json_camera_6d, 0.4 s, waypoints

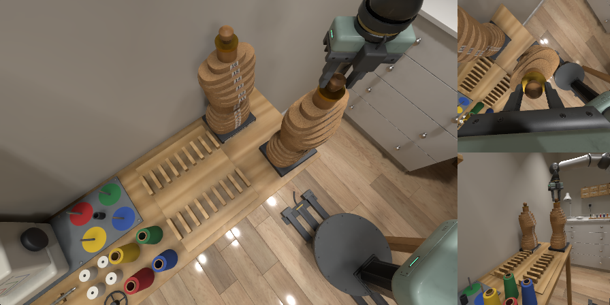R 217 -143 421, 2 33 94, 100 5 -4, 42. Base. Camera 756, -2 -34 -94
{"arm": {"position": [0.217, -0.143, 0.421], "rotation": [0.057, -0.942, 0.331, 0.998, 0.047, -0.039], "gripper": 0.042}, "base": [0.000, 0.000, 0.000]}

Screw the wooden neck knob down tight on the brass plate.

{"arm": {"position": [0.216, -0.143, 0.421], "rotation": [0.098, -0.939, 0.329, 0.995, 0.086, -0.051], "gripper": 0.026}, "base": [0.000, 0.000, 0.000]}
